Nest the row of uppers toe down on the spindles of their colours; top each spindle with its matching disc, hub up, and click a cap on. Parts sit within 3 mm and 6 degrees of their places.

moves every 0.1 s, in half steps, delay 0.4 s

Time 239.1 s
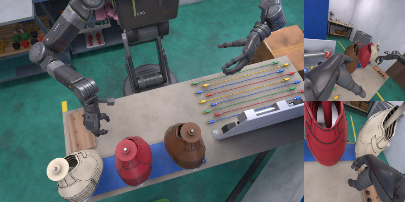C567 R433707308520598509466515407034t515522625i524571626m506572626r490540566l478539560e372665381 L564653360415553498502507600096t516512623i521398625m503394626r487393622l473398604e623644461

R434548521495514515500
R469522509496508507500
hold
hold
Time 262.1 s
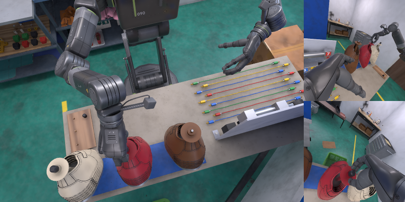C567 R471648273500600500499500400030t515524625i523569626m506569626r490541561l478540555e422641344 L564654360415553498502507600096t516512623i521398625m503394626r487393622l473398604e623643461

R494458513r500500502
R487474531r500499501
R482492536
R487504522l500499501
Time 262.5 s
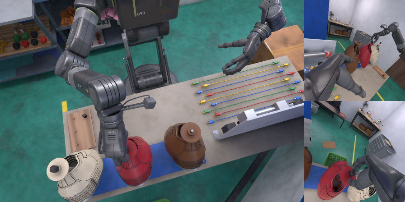C567 R471646273500600500499500400030t515524625i523569626m506569626r490541565l478540557e422639344 L564654360415553498502507600096t516512623i521398625m503394626r487393622l473398604e623643461

R494510508
R499514502
R500520500
R497528501l501500500
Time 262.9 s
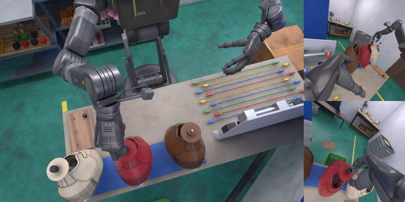C567 R469642278500600500499500400030t515524625i523569626m506569626r490540566l478540559e419639344 L564654360415553498502507600096t516512623i521398625m503394626r487393622l473398604e623643461

R497540501i501501500
R497550501
R497554501
R498554499
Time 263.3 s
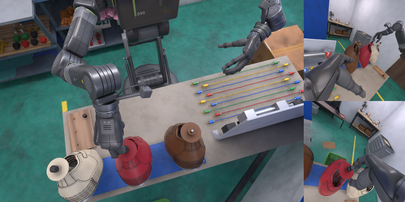C567 R469643278501600498499498400030t515524625i523568625m506569626r490540566l478539560e418641344 L564653360415553498502507600096t516512623i521398625m503394626r487393622l473398604e623644460

hold
R499552497
hold
R498548499i501499502
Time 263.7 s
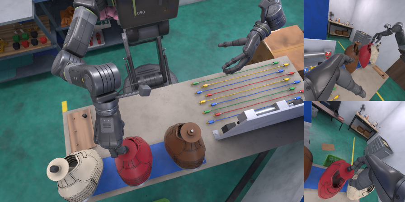C567 R469644278502600494499494400031t515524625i524570624m506569626r490540566l479539560e417643345 L564653361415553498502507600096t516512623i521398625m503394626r487393622l473398604e623644460

R498526499e505496498
R498504499e509478496
R499486497i500499502
R499470502t500498499i500502501m500502499
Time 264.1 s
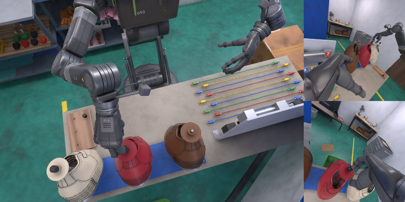C567 R469644278503600494499494400030t515524625i524570624m506569626r490540566l479539560e417643345 L564653361415553498502507600096t516512623i521398625m503394626r487393622l473398604e623644460

R491454522503498499500t500498500
R476454544502498492500i500502499m500502500
R452486556503500477500
R431530557505502462500
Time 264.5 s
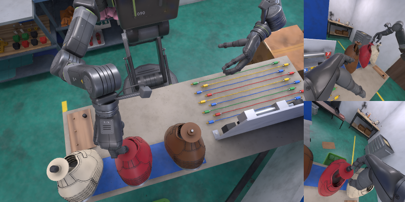C567 R469643278501600499499499400030t515524625i524569626m506569626r490540566l479539560e418640344 L564654360415553498502507600096t516512623i521398625m503394626r487393622l473398604e623644460

R412576557509508455500
R405604556510514458500
R407618557510520467500
R412622557511524479500
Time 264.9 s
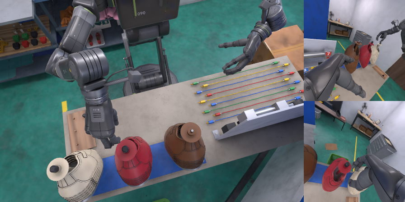C567 R462639287514599501499501400034t515522625i524571626m506571626r490540566l479539560e408644347 L564653360415553498502507600096t516512623i521398625m503394626r487393622l473398604e623643461

R415620554509526491500
R416622552509528500500
R419622551510528507500
R420624554509528513500e430498595
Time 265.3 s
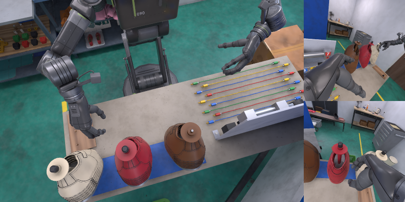C567 R445661298537593503488508401034t515522625i524571626m506571626r490540566l479539560e386663365 L564653360415553498502507600096t516512623i521398625m503394626r487393622l473398604e623643461

R421622555508528520500
R421620557508528524500
R421618557507528526500
R421618561506528528500
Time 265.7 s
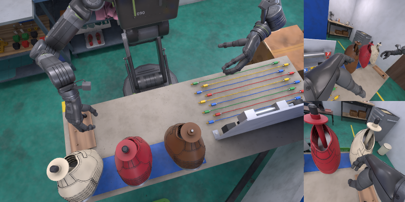C567 R429685308535594501469513406034t515522625i524571626m506571626r490540566l479539560e371668386 L564653360415553498502507600096t516512623i521398625m503394626r487393622l473398604e623644461

R420616563505526530500
R421610564504524529500
R431596557501522525500
R448572546499516520500
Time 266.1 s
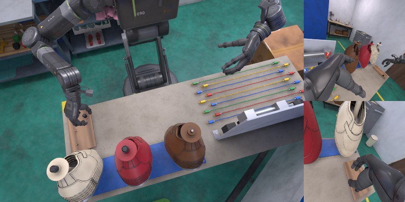C567 R412709320519598500449510414034t515522625i524571626m506571626r490540566l479539560e362665400 L564653360415553498502507600096t516512623i521398625m503394626r487393622l473398604e623644461

R471542528501510512500
R488516510
hold
hold
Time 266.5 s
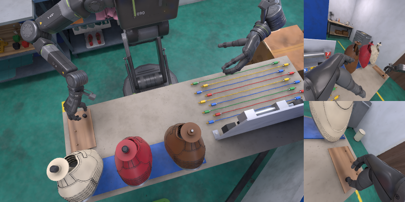C567 R398728331502600499436501423034t515522625i524571626m506571626r490540566l479539560e360665408 L564653360415553498502507600096t516512623i521398625m503394626r487393622l473398604e623644461

R501498498
hold
R502498496
R503500495
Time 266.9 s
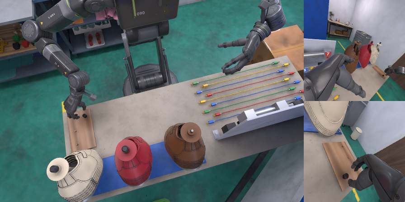C567 R397730332500600500435500424034t515522625i524571626m506571626r490540566l479539560e360666409 L564653360415553498502507600096t516512623i521398625m503394626r487393622l473398604e623644461

hold
hold
hold
R502526501
R504550502
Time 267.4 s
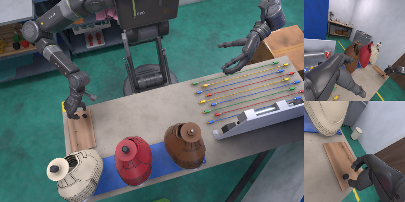C567 R397730332500600500435500424034t515522625i524571626m506571626r490540566l479539560e361666409 L564653360415553498502507600096t516512623i521398625m503394626r487393622l473398604e623644461

R504556502
R503542499
R501526498
R500516500t500504500i499497500m500497500
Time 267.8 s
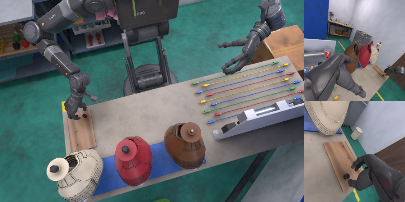C567 R397735332500600500435500424034t515522625i524571626m506571626r490540566l479539560e362670409 L564653360415553498502507600096t516512623i521398625m503394626r487393622l473398604e623644461

Rt500507500i499494500m500494500
R500502500
Rt500506500i500494500m500494500
Rt500505500i500494500m500494500
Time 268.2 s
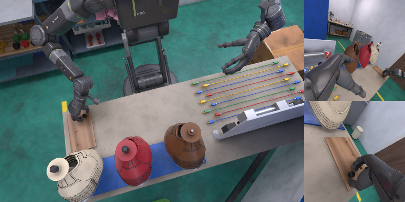C567 R397741332500600500435500424033t515523625i524571626m506571626r490540566l479539560e364674410 L564653360415553498502507600096t516512623i521398625m503394626r487393622l473398604e623644461

Rt500505500i500494500m500494500
Rt500505500i500494500m500494500
Rt501503499i500498499m500499499
Rt501508497i500497498m500498498r500500499l500500499
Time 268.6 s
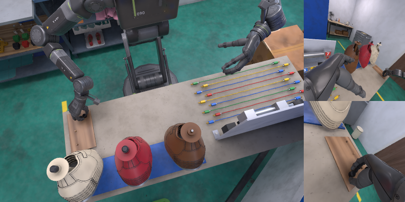C567 R397741332500600500435500424018t515530625i523563626m506563626r490540566l479539560e364674411 L564653360415553498502507600096t516512623i521398625m503394626r487393622l473398604e623644461

Rt501512496i499496498m500496497r500500497l500500497
R500498500t501513496i499494498m500495498
R500488500m500494498r500500497
R501474498i499493498r500500497l501501497
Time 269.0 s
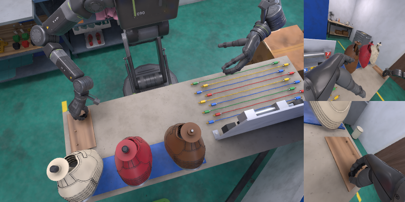C567 R397741332500600500435500424015t515531625i524561626m506561625r490540566l479539559e364674411 L564653360415553498502507600096t516512623i521398625m503394626r487393622l473398604e623644461

R501458498e487470491
R500450500r500500497
R500462500r500500497l500500498
hold
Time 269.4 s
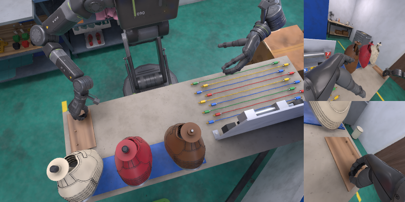C567 R397739332500600500435500424013t515532624i524561625m506561625r490540562l479539556e364673410 L564653360415553498502507600096t516512623i521398625m503394626r487393622l473398604e623644461

Rr500501498l500500498
hold
hold
R501498498r499501499l500501499
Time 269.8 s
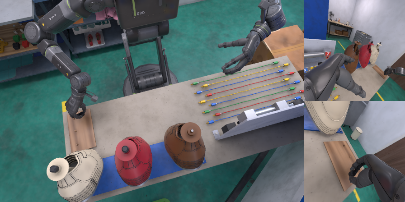C567 R397732332500600500435500424013t515532624i524561625m506561625r490540559l479540553e361668409 L564653360415553498502507600096t516512623i521398625m503394626r487393622l473398604e623643461

R504496496500498500500
R528480485501494498500
R555462471501486494500r500501499l500501499
R583440459501480489500
R601428450500474487500
R612418446500470487500
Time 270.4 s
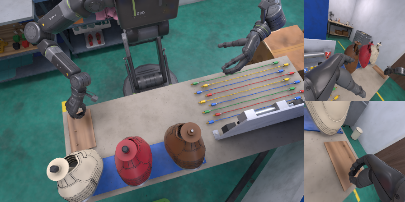C567 R399731331501600500436501423013t515532624i524561625m506561625r490541557l478541551e362669408 L564653361415553498502507600096t516512623i521398625m503394626r487393622l473398604e623643461

R613416449500468487500
R615414448498468486500
R612414451498468486500
R613412451497466487500
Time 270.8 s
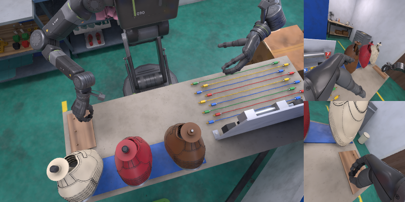C567 R418718322508600501450505414013t515532624i524561625m506561625r490542556l478542551e369675398 L564653360415553498502507600096t516512623i521398625m503394626r487393622l473398604e623643461

R614410454496466489500
R614410454496466491500
R614408456496466494500
R613408458495466497500
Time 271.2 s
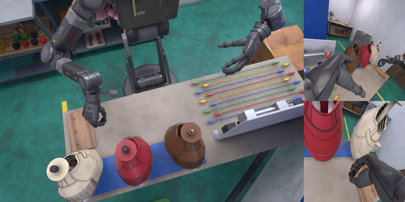C567 R440701312517599503471508405013t515532624i524561625m506560625r490542556l478542551e382679382 L564653360415553498502507600096t516512623i521398625m503394626r487393622l473398604e623643461

R614408460496468500500
R613408462496470500500
R614406463495472502500e599432431
R614408463495474506500
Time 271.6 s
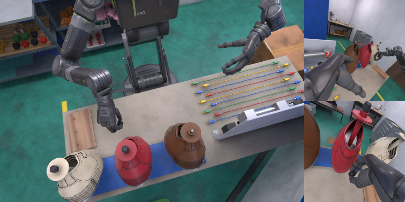C567 R464683303519598505494506400013t515532624i524561625m506560625r490542556l478542551e399676364 L564653360415553498502507600096t516512623i521398625m503394626r487393622l473398604e623643461

R614408463496476509500
R617410467496478509500
R621412468495480511500e613394471
R621422473491484513500e608388485
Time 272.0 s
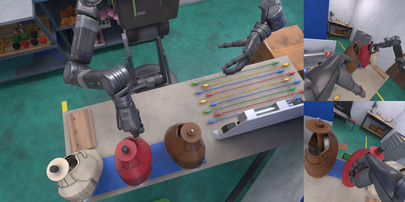C567 R484668297517598506512504401013t515532624i524561625m506560625r490542556l478542551e414667353 L564654360415553498502507600096t516512623i521398625m503394626r487393622l473398604e623643461

R616432477491486513500e609392501
R597452485490490511500
R573470492492492507500
R538488495
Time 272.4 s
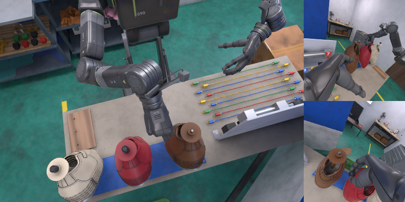C567 R510649289506600505528503404013t515532624i524561625m506560625r490542556l478542551e442643343 L564654360415553498502507600096t516512623i521398625m503394626r487393622l473398604e623644460

hold
hold
R495500502498500499500
hold
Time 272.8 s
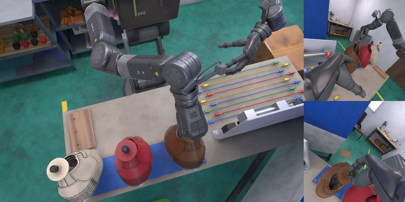C567 R526642287500600501534501406013t515532624i524561625m506560625r490542556l478542551e458630346 L564654360415553498502507600096t516512623i521398625m503394626r487393622l473398604e623644460

hold
R497504505
R496510507
R496514504
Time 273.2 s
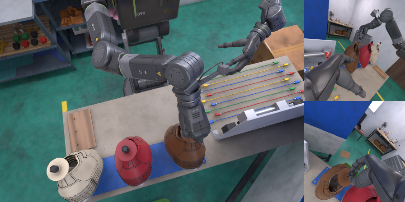C567 R526642286500600500534500406013t515532624i524561625m506560625r490542556l478542551e458631346 L564654360415553498502507600096t516512623i521398625m503394626r487393622l473398604e623644460

R495510502
R497508501
R497510501
R496510503t502512497r500501500
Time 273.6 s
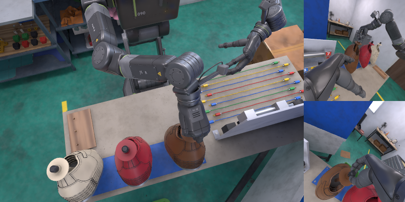C567 R526644287500600500534500406013t515532624i524561625m506560625r490542556l478542551e457632346 L564654360415553498502507600096t516512623i521398625m503394626r487393622l473398604e623644461

R496510503
hold
hold
hold
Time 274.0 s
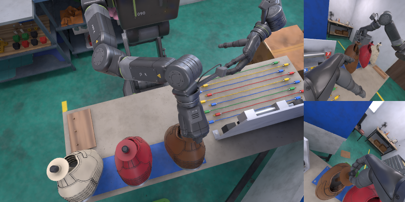C567 R526646287500600500533500406013t515532624i524561625m506560625r490542556l478542551e456634346 L564654360415553498502507600096t516512623i521398625m503394626r487393622l473398604e623644460

hold
hold
R496498503
R495498506
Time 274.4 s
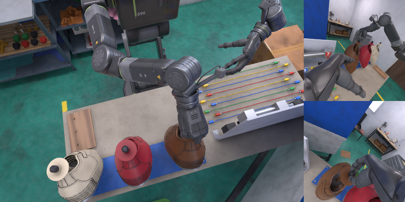C567 R526647287500600500533500406013t515532624i524561625m506560625r490543556l478542551e456635346 L564654360415553498502507600096t516512623i521398625m503394626r487393622l473398604e623644461

hold
hold
hold
Rt501509497m500495498
Rt501504499i499497499m500497499
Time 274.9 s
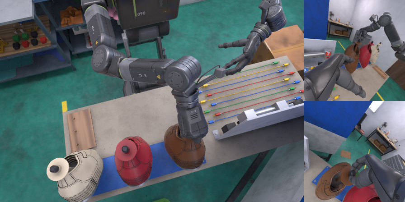C567 R526647287500600499533499406013t515533624i524562626m506561625r490543556l478542551e456635345 L564654360415553498502507600096t516512623i521398625m503394626r487393622l473398604e623644461

Rt500499500i500501500m500499500
Rt500499500m500501500
Rt500498500i500501500m500502500
Rt500498500i500502500
Rt500496500i500503500m500503500
Rt500493500i499507499m500507499r500499502l500499504
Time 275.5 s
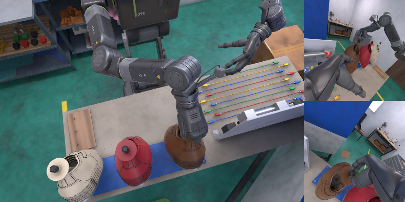C567 R526647287500600499533499406015t516532624i524563626m507562626r490543556l478542551e456635345 L564654360415553498502507600096t516512623i521398625m503394626r487393622l473398604e623643461

Ri499505500m500507499r500498506l500499503
Ri499502500m500504500r500499504l501498506
R497496501m499500500r500499503l500500503
R497482501m500499500r500500502l500500503
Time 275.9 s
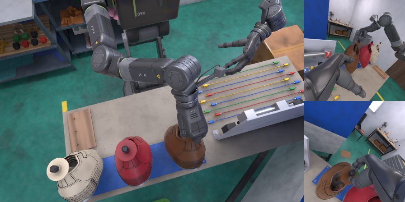C567 R526647288500600500533500406022t515529624i525566626m507565626r490543556l478542551e456635345 L564654360415553498502507600096t516512623i521398625m503394626r487393622l473398604e623644461

R496460503m500499500l500500502
R487460513r500500502
R471476526r500500502
R470498525r500500502l500500501
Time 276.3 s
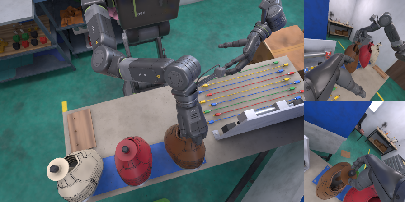C567 R526647287500600500533500406030t515524624i523570626m506570625r490541561l478540556e456635345 L564654360415553498502507600096t516512623i521398625m503394626r487393622l473398604e623644461

R479506514r500500502
R494512504
R499514502r500499501
R501520503l501499501
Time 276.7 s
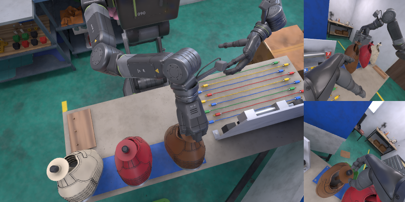C567 R523642290500600499533499406030t515524624i523570626m506570625r490541564l478540558e453634345 L564654360415553498502507600096t516512623i521398625m503394626r487393622l473398604e623644460

R498530504r500500501
R497542501i501500500
R497552501
R499554502
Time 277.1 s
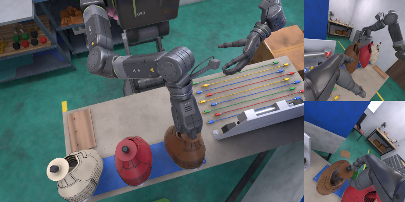C567 R522643291501600499533499406030t515524624i523569625m506570625r490540565l478540559e452636344 L564654360415553498502507600096t516512623i521398625m503394626r487393622l473398604e623644460

Ri501500502
Ri502500502
Ri502499502
Ri502499502
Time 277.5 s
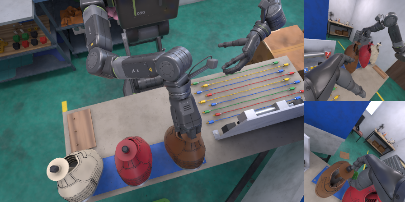C567 R521644291503600495533495406030t515524624i523570624m506570625r490540566l479539560e450638344 L564653361415553498502507600096t516512623i521398625m503394626r487393622l473398604e623644460

R500544500
R502522501
R502500501i501500502
R502482501
R499464506t500496500i501504501m500504500
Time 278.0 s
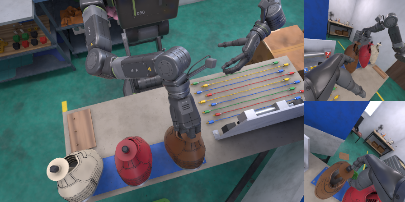C567 R521644291504600494533493406030t515524624i524569624m506570625r490540566l479539560e450638344 L564653361415553498502507600096t516512623i521398625m503394626r487393622l473398604e623644460

R491446522501502503500t500491500i500510500m500509500e498454499
R485442539494506499500t500486500i499514499m500514500e473454496
R479454547475516496500e448466492
R471476548458522495500e428482491
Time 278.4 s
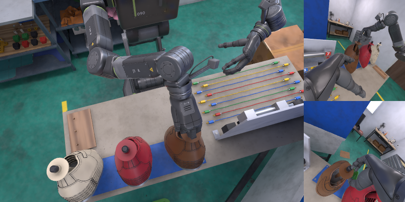C567 R522642291501600499533499406030t515524624i525569626m506570625r490540566l479539560e453634345 L564654360415553498502507600096t516512623i521398625m503394626r487393622l473398604e623644461

R461502552448514492500e415506491
R447520561446502491500e402532494
R429532581462486492500e388548500
R415530594481478493500e388548509
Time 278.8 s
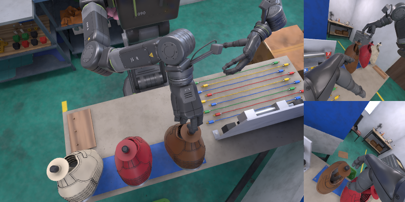C567 R520633297501600492528492404055t515512625i524582626m506582626r490540566l479539560e447628344 L564653360415553498502507600096t516512623i521398625m503394626r487393622l473398604e623643461

R419524587499482497500e409534513
R437518569508490502500e443514512
R464510540510496503500
hold
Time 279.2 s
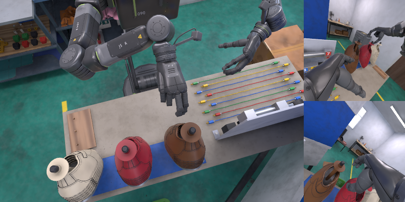C567 R509637310507591459526458413059t515510624i524584626m506584625r490540566l479539560e422635343 L564654360415553498502507600096t516512623i521398625m503394626r487393622l473398604e623644460

hold
R498498499
hold
hold
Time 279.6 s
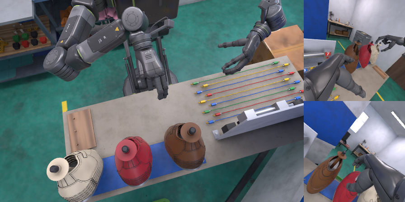C567 R498640322510592462531460414059t515510624i524584626m506584625r490540566l479539560e414637345 L564653360415553498502507600096t516512623i521398625m503394626r487393622l473398604e623643461

hold
R496498498
hold
hold
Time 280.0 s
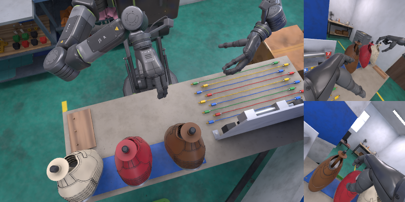C567 R498640322510592462531461413059t515510624i524584626m506584625r490540566l479539560e414637345 L564654360415553498502507600096t516512623i521398625m503394626r487393622l473398604e623644461

hold
hold
hold
hold
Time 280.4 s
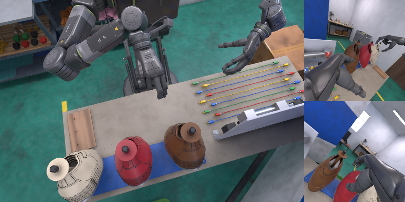C567 R498640321510592462531461413059t515510624i524584626m506584625r490540566l479539560e414637345 L564654360415553498502507600096t516512623i521398625m503394626r487393622l473398604e623644461

R497500501
hold
hold
hold
